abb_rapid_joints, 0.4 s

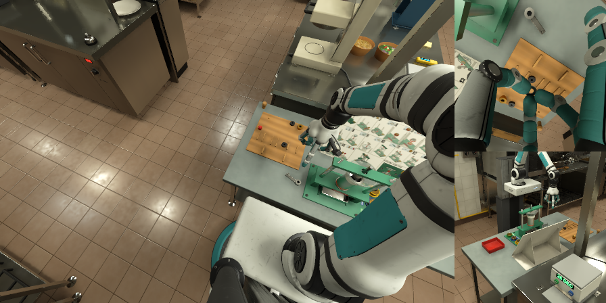R joints -7 12 123 1 44 -62, 483 51 251, 0 1 -100, 37 93 1, 10, tips 0 -12 133, 94 -30 143, 8 11 132, -8 11 132, -94 -30 142. Torso joints 722. Base. Camera 1 214 890, 43 19 -88, 41 -91 0
MoveAbsJ [-6.6,12.5,123.3,0.5,43.9,-61.8], vmax, fine, tool0;
g_MoveTo 10.4;
Set_thumb [0.0,-12.3,132.5];
Set_index [94.0,-30.5,143.0];
Set_middle [8.1,11.2,132.3];
Set_ring [-8.2,10.8,132.2];
Set_little [-93.7,-30.3,142.4];
Set_torso [722.2];
Set_base [0.0,0.0,0.0];

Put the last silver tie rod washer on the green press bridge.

MoveAbsJ [4.5,4.9,125.0,0.2,50.5,-72.2], vmax, fine, tool0;
g_MoveTo 0.0;
Set_thumb [0.0,-8.3,129.5];
Set_index [93.4,-30.4,143.0];
Set_middle [6.3,8.7,130.0];
Set_ring [-6.3,8.6,130.0];
Set_little [-93.7,-30.3,143.4];
Set_base [0.0,-0.1,0.0];
